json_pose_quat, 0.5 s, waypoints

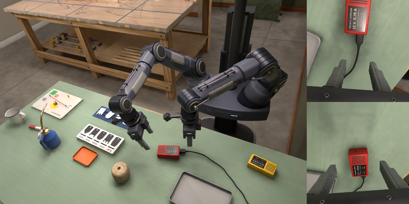R 584 -262 912, -8 35 -93, -97 -25 -1, 80. L 529 -91 909, 1 0 -100, -97 -25 -1, 42. Camera 1081 78 1667, -64 -37 -67, -39 91 -13
{"right": {"position": [0.584, -0.262, 0.912], "rotation": [0.115, -0.779, 0.600, 0.143], "gripper": 0.080}, "left": {"position": [0.529, -0.091, 0.909], "rotation": [0.003, -0.792, 0.610, -0.003], "gripper": 0.042}}

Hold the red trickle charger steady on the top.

{"right": {"position": [0.587, -0.272, 0.928], "rotation": [0.114, -0.779, 0.600, 0.144]}, "left": {"position": [0.526, -0.078, 0.925], "rotation": [0.003, -0.792, 0.610, -0.001]}}
